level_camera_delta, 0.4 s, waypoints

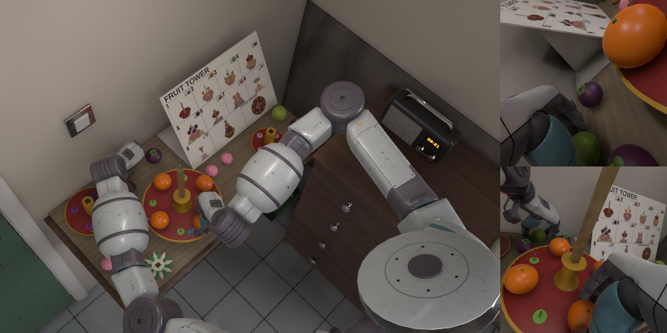R -18 1458 595, -19 98 -3, -12 1 99, 45, tips 22 25 153, 30 89 154, 5 91 155. L -280 1534 811, -32 93 19, -49 1 -87, 63, tips 21 -16 153, 30 -100 154, 5 -99 154. Base. Camera 1577, 8 88 47, 100 -9 0

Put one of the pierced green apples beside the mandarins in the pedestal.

R500501500500500500486t499500500i500499500m500499500 L500499500500500500487t500492500i500507500m500507500 B500500500
